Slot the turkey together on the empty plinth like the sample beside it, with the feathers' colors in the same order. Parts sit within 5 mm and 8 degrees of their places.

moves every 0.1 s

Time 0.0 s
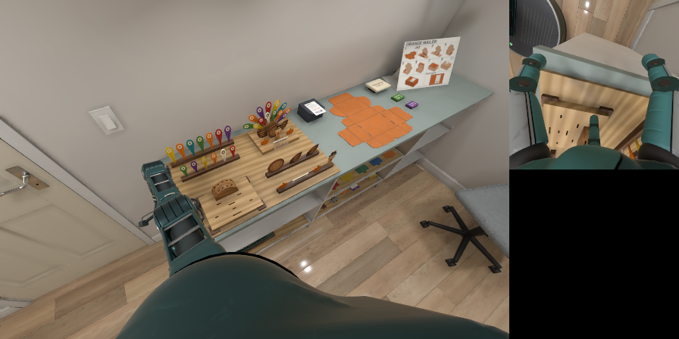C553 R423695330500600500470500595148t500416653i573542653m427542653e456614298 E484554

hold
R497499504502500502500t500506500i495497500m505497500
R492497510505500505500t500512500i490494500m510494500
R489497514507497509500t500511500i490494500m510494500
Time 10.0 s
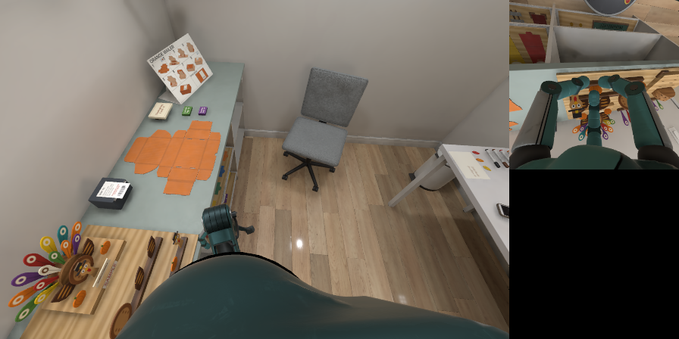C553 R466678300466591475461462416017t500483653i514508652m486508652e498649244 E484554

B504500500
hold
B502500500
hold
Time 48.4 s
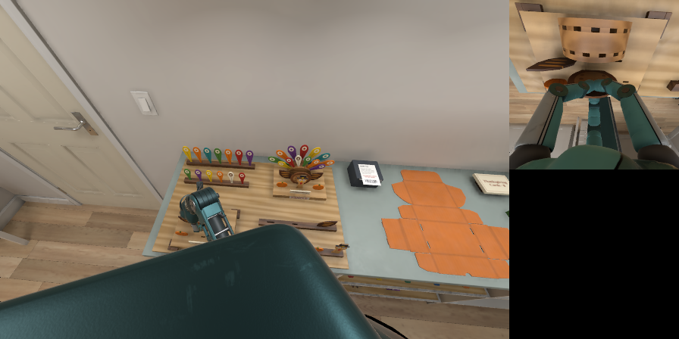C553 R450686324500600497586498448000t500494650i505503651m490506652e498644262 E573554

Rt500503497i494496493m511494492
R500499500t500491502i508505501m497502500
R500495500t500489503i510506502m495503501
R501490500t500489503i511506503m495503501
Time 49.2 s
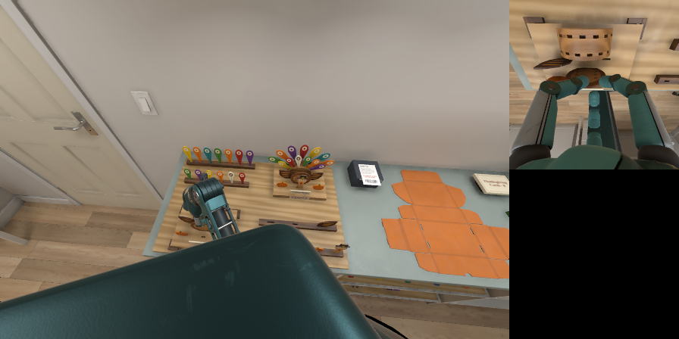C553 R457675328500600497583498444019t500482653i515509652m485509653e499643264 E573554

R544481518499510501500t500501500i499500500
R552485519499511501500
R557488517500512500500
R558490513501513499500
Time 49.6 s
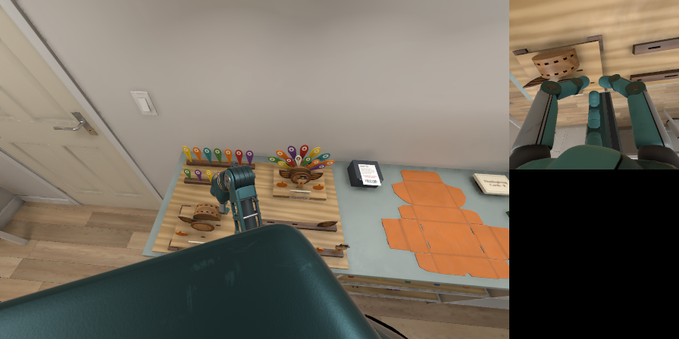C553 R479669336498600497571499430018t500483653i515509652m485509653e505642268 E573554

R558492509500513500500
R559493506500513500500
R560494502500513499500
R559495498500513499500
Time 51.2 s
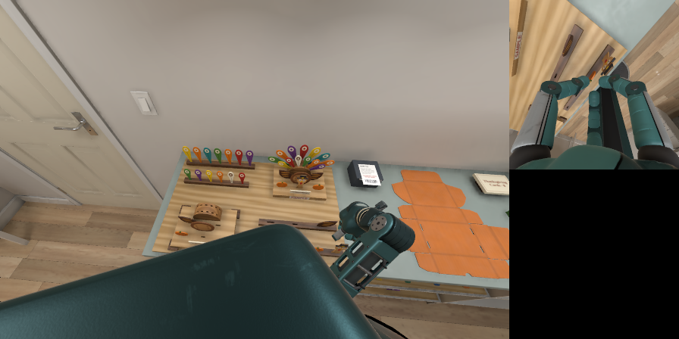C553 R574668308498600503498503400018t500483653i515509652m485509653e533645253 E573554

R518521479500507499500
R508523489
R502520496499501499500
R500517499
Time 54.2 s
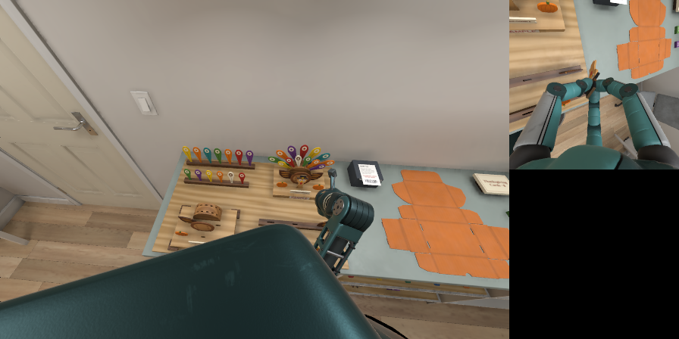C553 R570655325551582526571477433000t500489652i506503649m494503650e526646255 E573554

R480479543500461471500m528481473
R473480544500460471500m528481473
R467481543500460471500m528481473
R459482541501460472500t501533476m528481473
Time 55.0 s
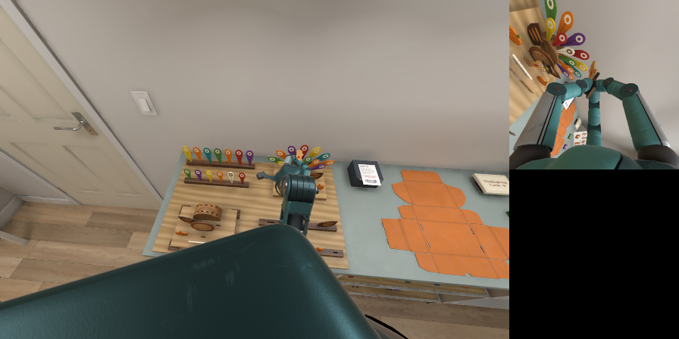C553 R536639360531536588549415518000t500489652i506503649m494503650e518645262 E573554

R441494518502464476500t501533476i470482470m526481475
R439496512502464476500t501533476i470481470m526481475
R438499507502465476500t501533476i470481470m526481476
R438502501502465476500t501533475i470481469m526481475
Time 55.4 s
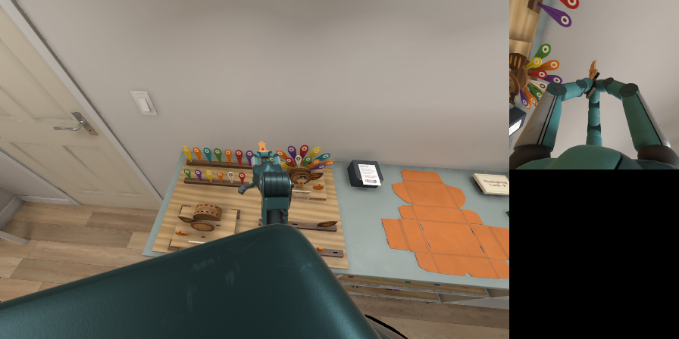C553 R504637366487528595495404528000t500489652i506503649m494503650e513644263 E573554

R438504496503464476500t501533475i470481469m526481475
R439506490503464476500t501533476i470480469m526480476
R440508486503464476500t501533475i470480469m525480476
R442511481503463475500t501533475i470480469m525480476
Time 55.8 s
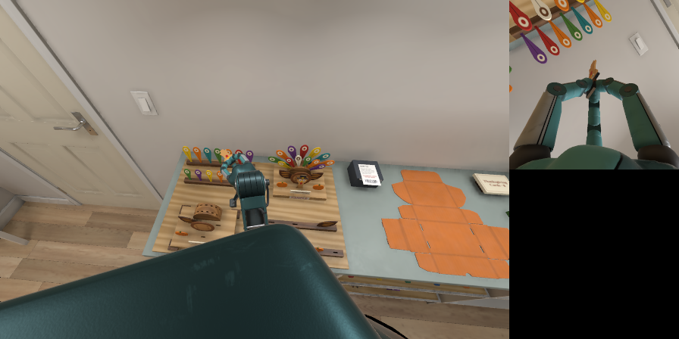C553 R479640361454534582455412511000t500489652i506503649m494503650e508644264 E573554

R445514476504462475500t501533475i470480468m525480476
R449517470504461474500t501533475i470480468m525480476
R453519466505460472500t501533475i470479468m524480477
R459521464505460472500t501533475i470479468m524480477
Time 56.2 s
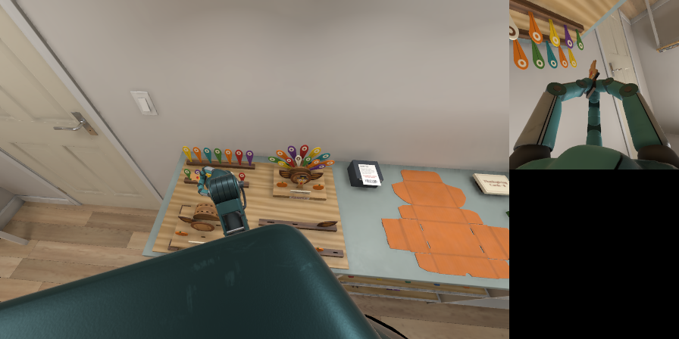C553 R454649345431557545428441463000t500489652i505503649m494503650e503644263 E573554

R464522463505460472500t501533475i470479468m524481478
R472522463506460471500t501533475i470479468m524481478
R479521464507460471500t501533475i470479467m523481478
R487520467507460470500t501533475i470479467m523481478
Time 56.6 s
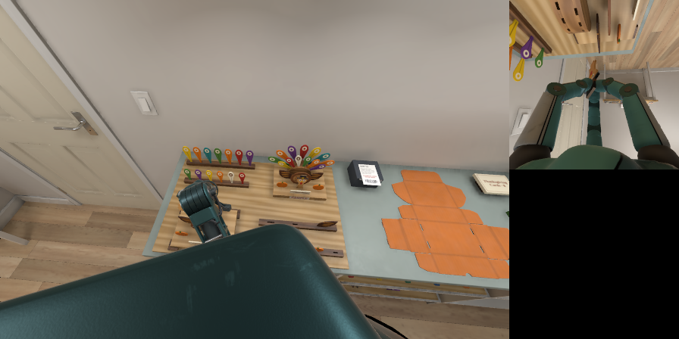C553 R443658330441579516442472423000t500489652i505503649m494503650e497644261 E573554

R493519470507462470500t501533475i470479467m523481479
R499517475507465471500t501533475i470478467m523481479
R504516480507469472500t502533475i470478467m522481479
R510515487505476475500t502533475i470478467m522481480
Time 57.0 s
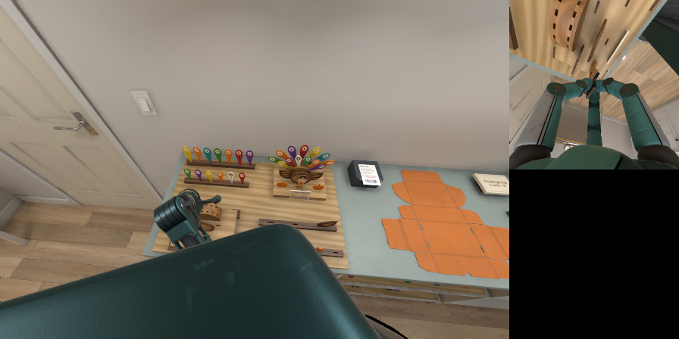C553 R444667317482598504489502401000t500489652i505503649m494503650e493644257 E573554

R513514491503484479500t502533475i470478467m522481480
R512513494500496487500t502533475i470478466m522481480
R510511496498504494500t502533475i470478466m521481481
R505506499498505497500t502533475i470478466m521481481
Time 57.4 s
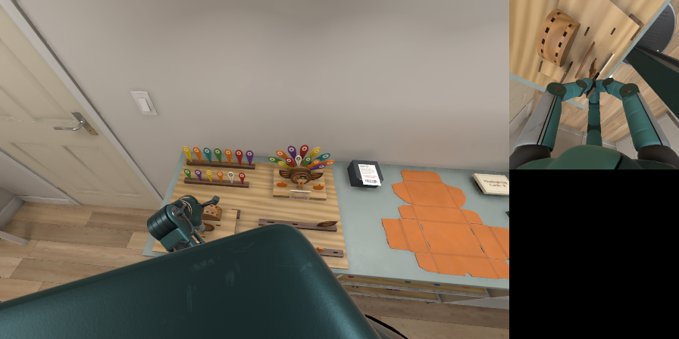C553 R450673315499600503494503400000t500489652i505503649m494503650e493644255 E573554

R502502500t502533475i470478466m521481481
Rt502533475i470478466m520481482
Rt502533475i470477466m520481482
Rt502533475i470477465m520481482
R499504498t502533474i470477465m520481482
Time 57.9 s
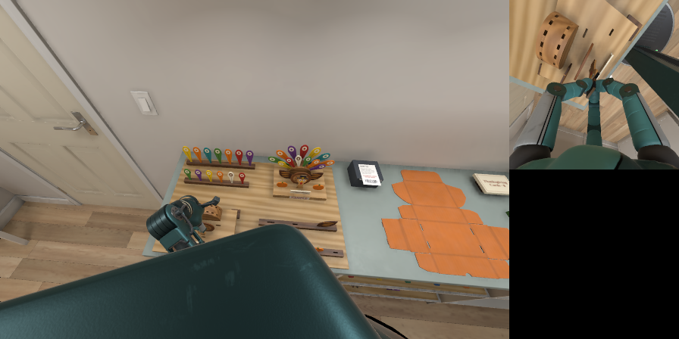C553 R450673315500600503493503400000t500489652i505503649m494503650e492644255 E573554

R498509497t502533475i470477465m519481483
R499509498t502533475i470477465m519481483
R500507500t502533475i470477465m519481483
R500507500t502533475i470477465m519481484
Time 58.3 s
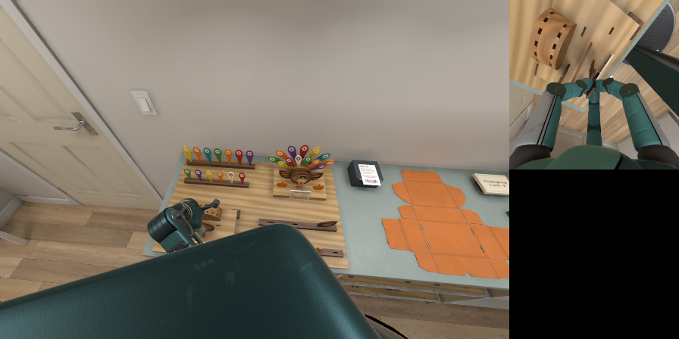C553 R449676315500600503493503400000t500489652i505503649m494503650e493644254 E573554

R500506500t502533475i470477465m518481484
Rt502533475i470477464m518481484
Rt502533475i470476464m518481484
Rt502533475i470476464m518481484
Rt502533475i470476464m517481485
R500501500t502533475i470476464m517482485
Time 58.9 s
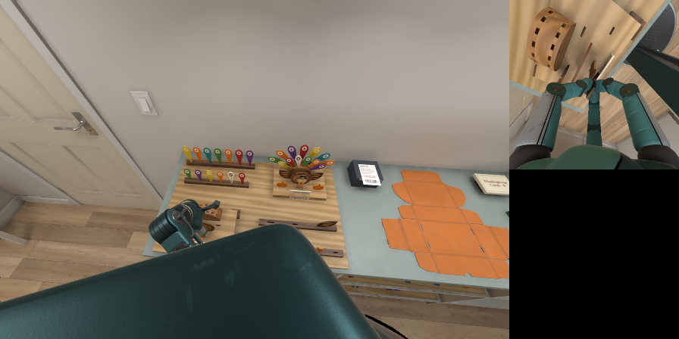C553 R449678315500600503493503400000t500489652i505503649m494503650e494645254 E573554

R502505501499501502500t502533475i470476464m517482485
R503508503497502503500t502533475i470476463m516482485
R502508502t502533475i470476464m516482486
R500507501t502533475i470476463m516482486
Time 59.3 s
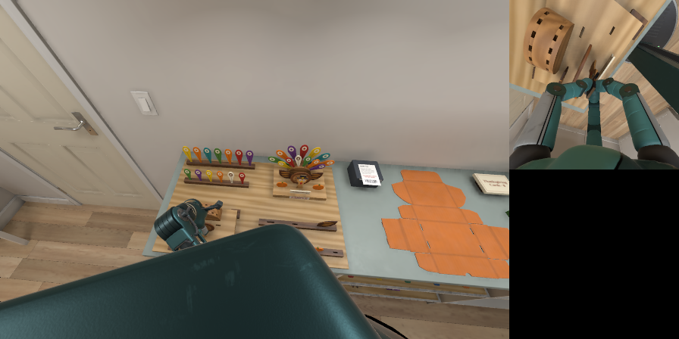C553 R450680315497600500491500400000t500489652i505503649m494503650e494645254 E573554

R500506500t502533475i470476463m516482486
Rt502533475i470476463m515482486
Rt502533475i470475463m515482487
Rt502533475i470475463m515482487
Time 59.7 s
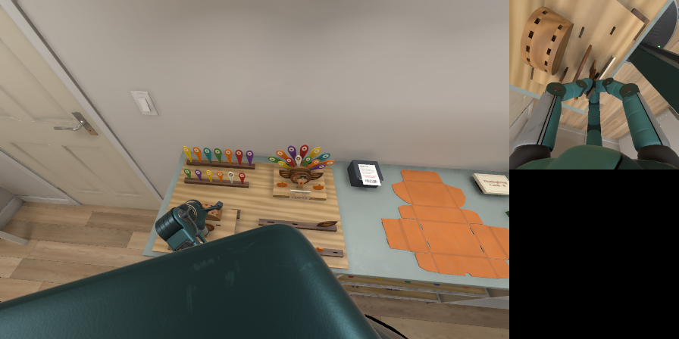C553 R450681315497600500491500400000t500489652i505503649m494503650e495645254 E573554

Rt502526482i474482474m511486491
R500500500t500510495i491492493m504495497
Rt500499500i501500500m499500500
Rt500499500
R500499500t500499500i501501500m499501500
R501495500t500499500i502501500m498501500
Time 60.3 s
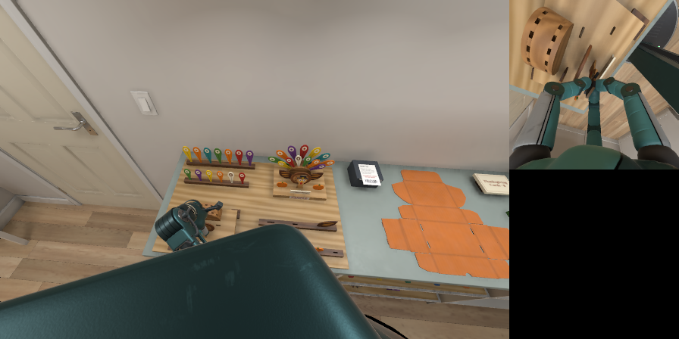C553 R450681315497600500491500400004t500486653i507504650m492504651e495645254 E573554

R501490501t500498499i502501499m497502499
R503483504499501500500t500498499i502501500
R508479508498503500500
R518481518496506501500
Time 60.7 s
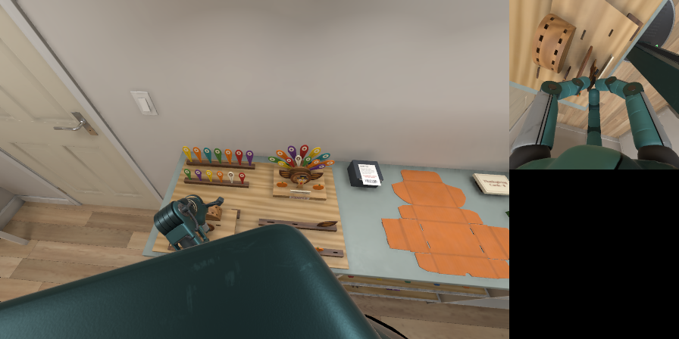C553 R452674317497600499489499401009t500484652i509505649m490506650e493644257 E573554

R530488527493508501500i502501501m497501501
R542495532491511502500i504502502m497502502
R550500534490512503500i504502502m497502502
R554503532491513504500t500499501i504502502
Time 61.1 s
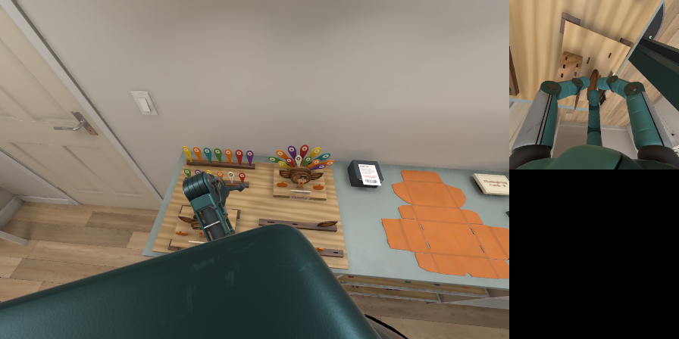C553 R466671328494599489477487404013t500484652i512507651m487507651e496641269 E573554

R556504528492513505500m498501501
R558505522492513506500
R559505518493513507500
R561505515494513507500
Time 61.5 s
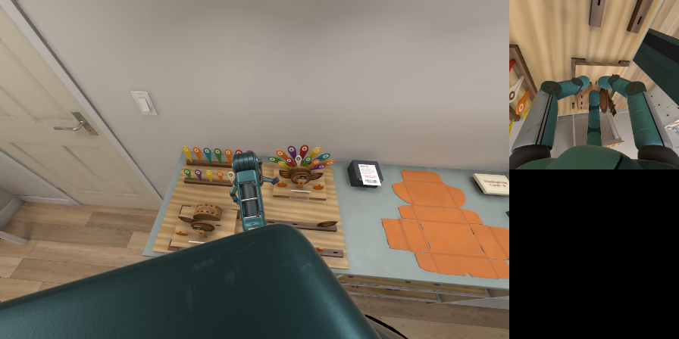C553 R493673341479595477458470414017t500482653i514508652m485508652e507637278 E573554

R562505511495513508500
R563505506495514509500
R563504502496514509500
R563504498497514509500
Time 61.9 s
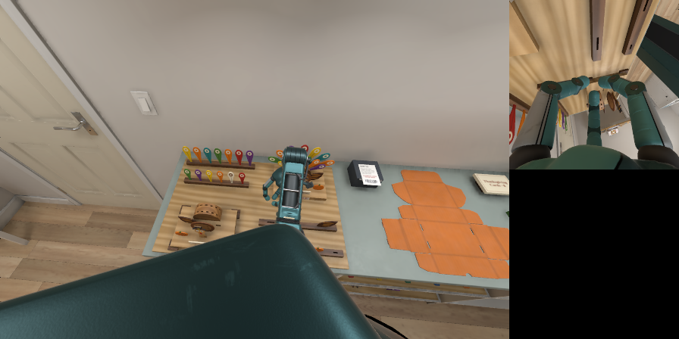C553 R520675344462589475447457427017t500483653i514508652m485508652e522634283 E573554

R562504494498514509500
R562504489499514510500
R561504485500514510500
R560505481501515510500
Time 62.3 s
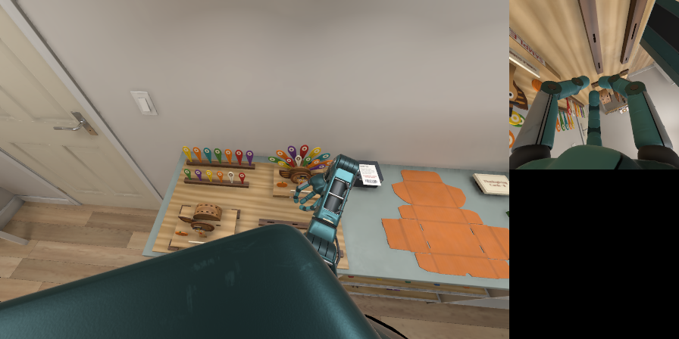C553 R547677341443581483440446441017t500483653i514508652m485508652e539631282 E573554

R557508479502515510500
R549512479502513508500
R540516480502511506500
R526520485502508504500
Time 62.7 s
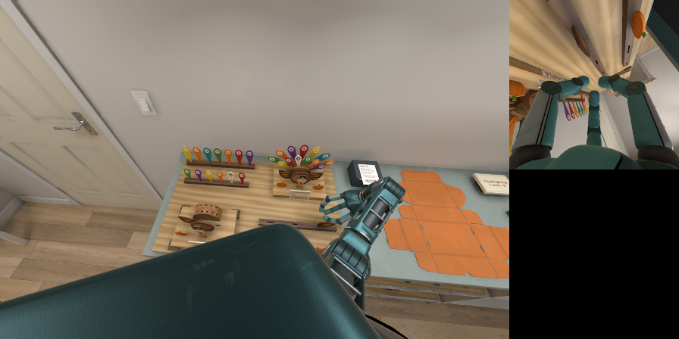C553 R567681334432573497437439451017t500483653i514508652m485508652e552627277 E573554

R513522491501504502500
R505522496500502500500
R501521500
R500517501
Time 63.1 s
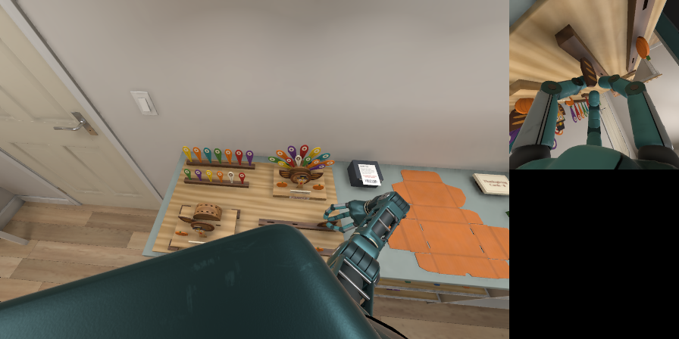C553 R573691330429571502437438454017t500483653i514508652m485508652e556626276 E573554

R500512500
R500507499500500500500
hold
hold
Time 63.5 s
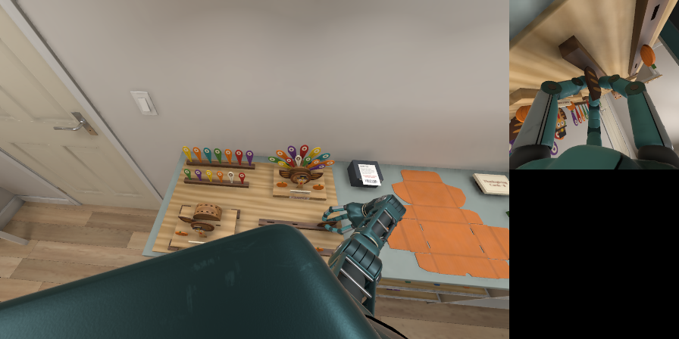C553 R573695330429571502437438454017t500483653i514508652m485508652e557625277 E573554

hold
Rt500504499i498499500m502499500
R500501501t500506499i497498500m504498500
Rt500505500
Rt500504500i496498500m504498500
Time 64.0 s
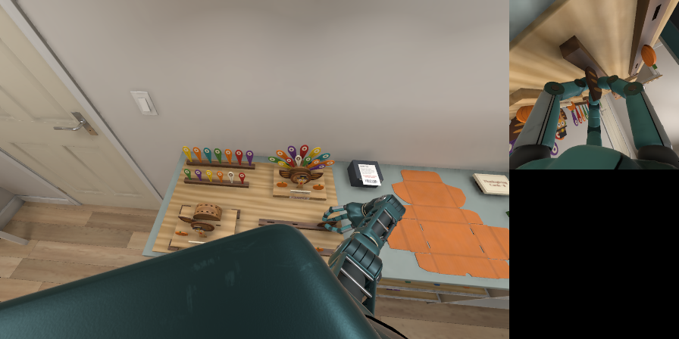C553 R573695331429571502437438454012t500487652i513507652m487507652e557625277 E573554

R500498500t500504500i496498500m504498500
R500496500t500505500i498499500m504497500
R500492499t500499500i501500500m505497500
R500488499m505497500
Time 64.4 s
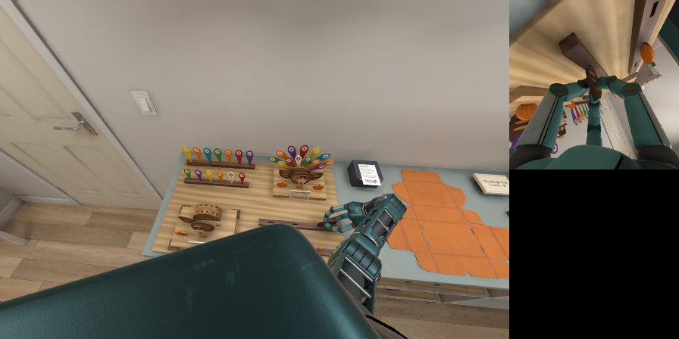C553 R573693331429571502436438454006t500490653i512507653m491505653e556625277 E573554

R499485500t500506497i491495496m507496496
R499482500t500520490i476486484m521488483
R497478502t500530480i464479469m532481468
R492476506t500531477i462478463m535480463
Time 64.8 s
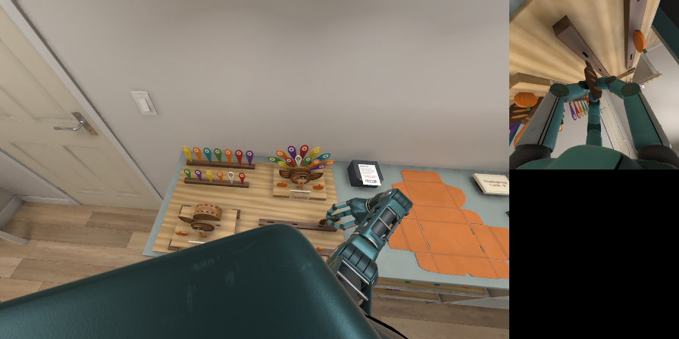C553 R572685331430571502436438454000t500493651i510506652m495503651e555627276 E573554

R479477512499499500500m534480464
R466481517t500529478i463479464
R453486520498499500500
R445491520
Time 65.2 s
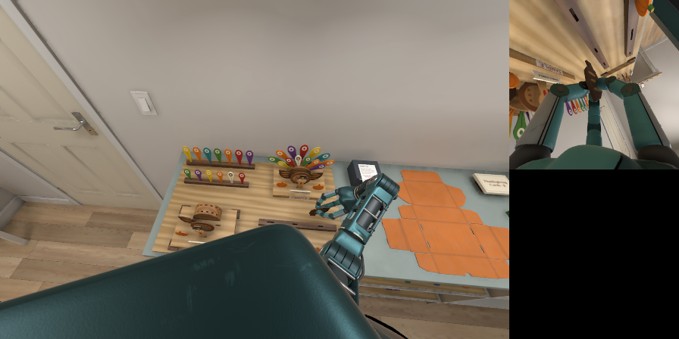C553 R558677337430572500436438455000t500494651i510506652m495503651e546630278 E573554

R441494518499500500500
R440497515499500500500
R440499510499500500500
R439499507
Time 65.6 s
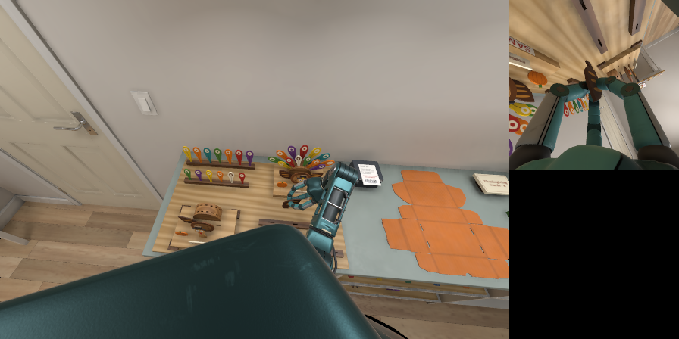C553 R532675343431572499436438456000t500494651i510506652m495503651e533636278 E573554

R439499503
R439500499
R439501495
R439501492501500500500
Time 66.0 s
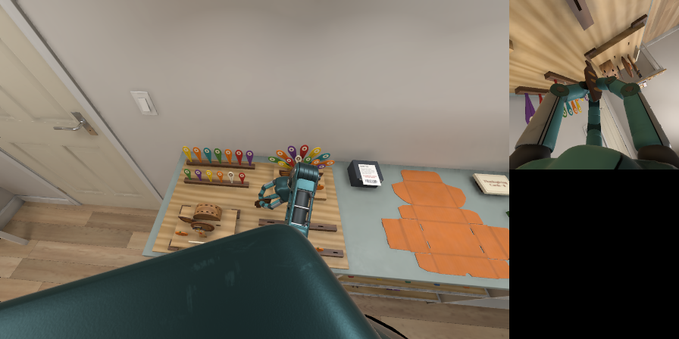C553 R504675343431572499436438456000t500494651i510506652m495503651e521640273 E573554

R440502487
R442503483501501501500
R447505481502501502500
R453509480502500502500
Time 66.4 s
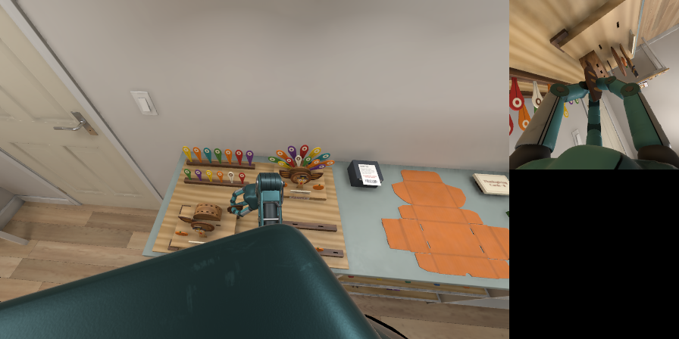C553 R479677336431572501435439455000t500494651i510506652m495503651e512644264 E573554

R465515483501500502500
R477520487
R488519492
R495516497
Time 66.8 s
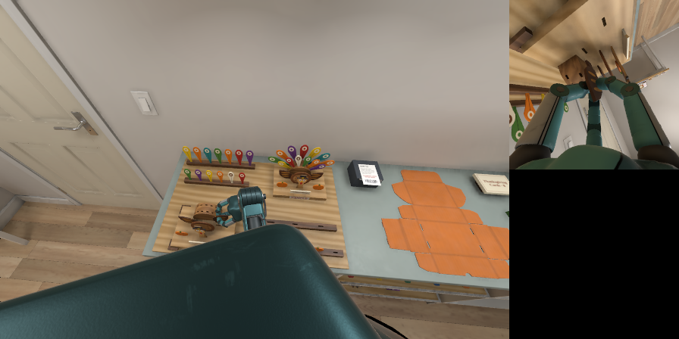C553 R468684330430571502436438454000t500494651i510506652m495503651e510646257 E573554

R499509499
hold
hold
R500499500501500500500
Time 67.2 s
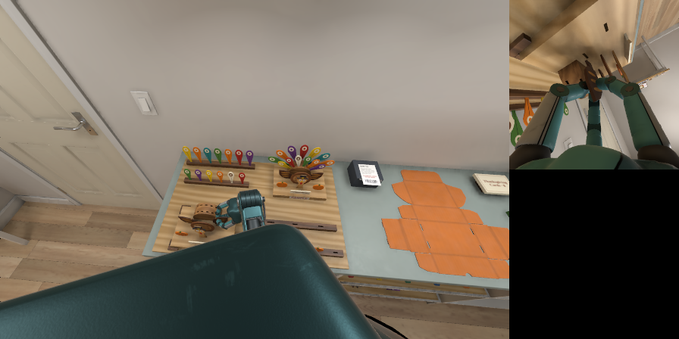C553 R467687329430571502436438455000t500494651i510506652m495503651e509646257 E573554

hold
hold
R500503500
R499507500
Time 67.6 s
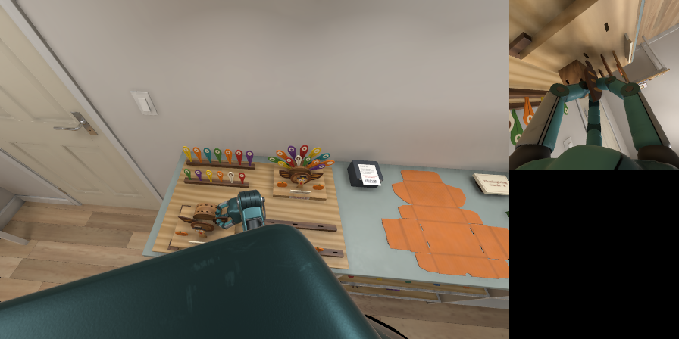C553 R467687329430571502436438454000t500494651i510506652m495503651e510646256 E573554

R499508499
R500507499
R500506500
R500505500
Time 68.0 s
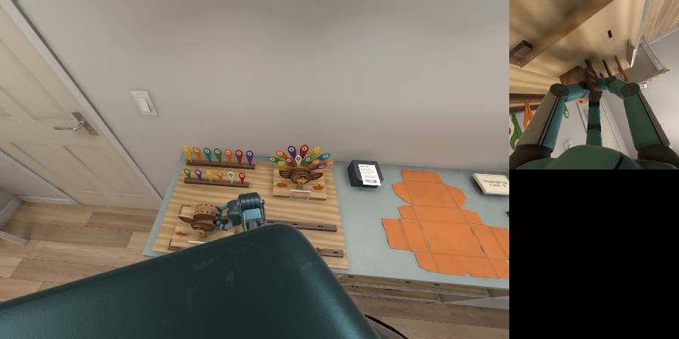C553 R467690329430571502436438454000t500494651i510506652m495503651e510647256 E573554

R500503500
hold
Rm534480465
hold
R500501500
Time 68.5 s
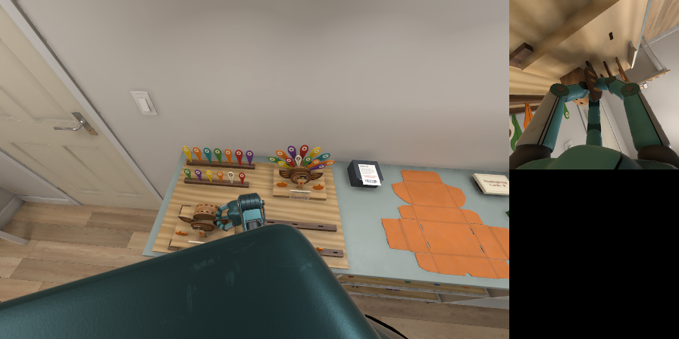C553 R467691329430571502436438454000t500494651i510506652m495503651e510647256 E573554

R501505500499501501500
R501509501498501502500
R501509501
R500507500
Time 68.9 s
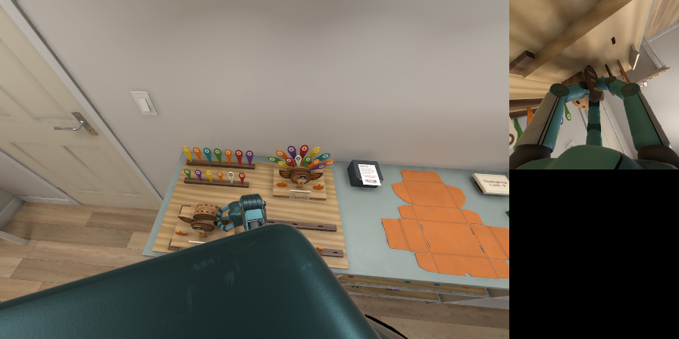C553 R467694329428570502437436456000t500494651i510506652m495503651e510647256 E573554

R499505500
hold
R500501500
hold
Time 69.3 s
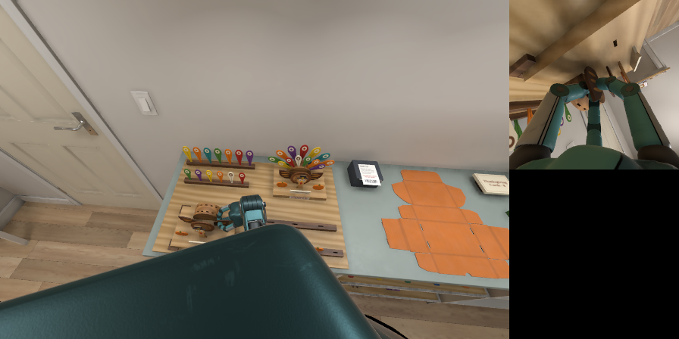C553 R467694330428570502437436456000t500494651i510506652m495503651e510647256 E573554

Rt500528479i463479466
R500500500t500520486i471483476m526485477
Rt500503496i489494492m507496493
Rt500490501i503502500m492505501
R500499500t500490502i505503501m491505502
R500495500t500489503i505503501m490506502
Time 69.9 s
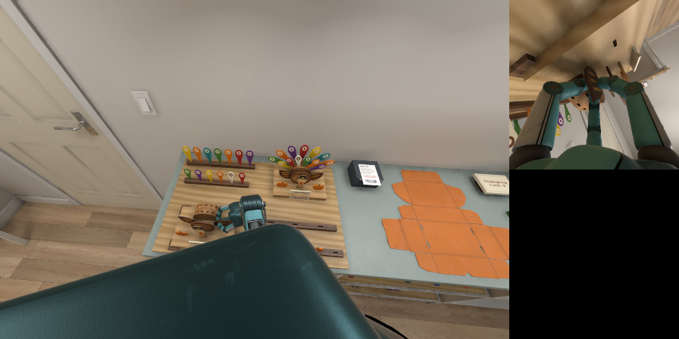C553 R467694329428570501437436456012t500485652i513508652m488507652e510647256 E573554

R501490500t500495502
R503483501t500499500m497501500
R507477503i501500500
R519475504501500498500i499500500m501500500
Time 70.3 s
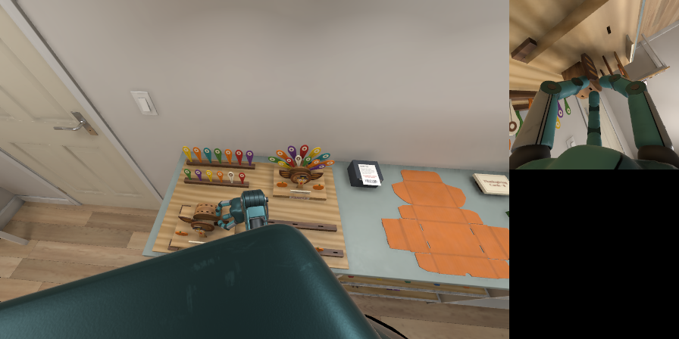C553 R470686330429570502437437456019t500483652i516509653m484509652e510646257 E573554

R532477505502500496500
R545482504502499494500
R554487502502499493500
R558491499502500492500
